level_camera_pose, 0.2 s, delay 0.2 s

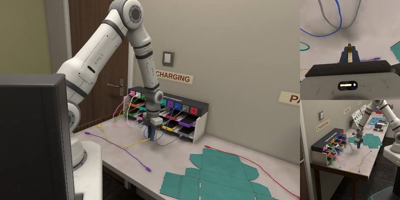R 37 464 805, 0 100 0, 58 0 -81, 11. Base. Camera 537, 2 31 95, 100 -7 0
R509616451500600500558500419011 B500500500

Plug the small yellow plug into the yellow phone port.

R522620474501600500581499442000
